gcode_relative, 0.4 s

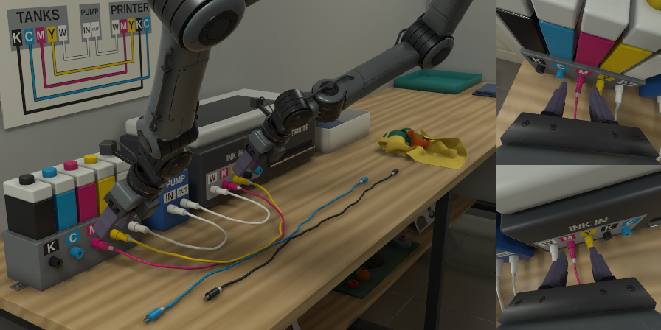R 524 -66 100, 64 -5 -76, -8 -100 -1, 42. L 528 366 101, 64 5 -76, 7 -100 0, 42. Base. Camera -313 1140 570, 54 -79 -30, -82 -57 0

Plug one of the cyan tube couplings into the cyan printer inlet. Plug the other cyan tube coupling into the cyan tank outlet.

T1 G91 G1 X-30.3 Y-55.9 Z-0.7 A-0.4 B0.1 C-16.5 S42.5
T2 G91 G1 X-32.2 Y10.4 Z-0.6 A-0.1 B0.0 C16.3 S42.5
